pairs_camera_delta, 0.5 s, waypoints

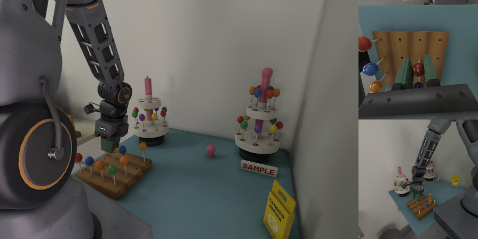R -226 85 602, -23 88 41, 26 -35 90, 23. Base. Camera 385, -1 -93 -36

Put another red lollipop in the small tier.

position x=-1 y=-26 z=-7 rotation rx=+0.0 ry=+0.3 rz=+0.1 grip=-6 | base forward=+0 left=+0 turn_left=+0.0
